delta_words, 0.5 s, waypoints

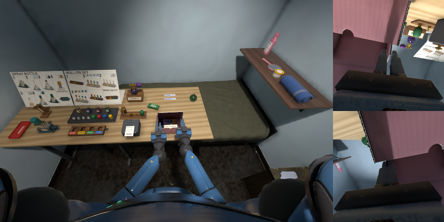R 110 732 468, -1 16 99, -100 -4 0, 2. L -56 727 436, -8 16 98, -100 3 -8, 14. Base. Head -2 52. Camera 854, 0 79 61, 100 0 0

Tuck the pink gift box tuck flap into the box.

R up 1 tipaway 0 close 2 L right 15 up 101 near 26 tipnear 9 cw 5 tipleft 1 close 14 B500500500
